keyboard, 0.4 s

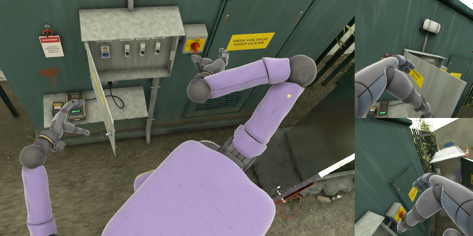R 231 873 684, -24 47 85, 96 0 27, 83, tips 17 -11 104, 26 92 107, 7 92 107. L -171 1005 485, 77 50 40, 29 27 -92, 83, tips 17 11 104, 26 -92 107, 7 -92 107. Camera 2213, 13 89 45, 99 -14 0

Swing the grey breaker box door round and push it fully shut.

L> d29 f21 w23 i2 e6 j6
